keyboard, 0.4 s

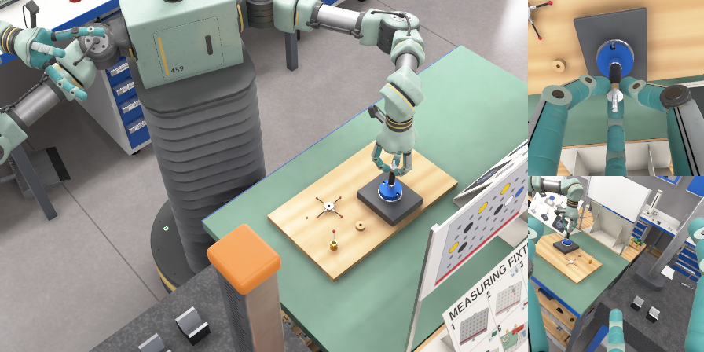R -455 887 1085, 92 7 -38, -39 17 -91, 142, tips 0 -82 147, 71 41 147, -71 41 147. L 227 1218 1029, 0 100 0, 48 0 88, 12, tips 0 13 146, 12 -8 146, -13 -8 146. Base. Camera 1370, -5 77 64, 100 7 0

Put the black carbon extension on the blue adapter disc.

L> e45 x12 index 1 -1 1
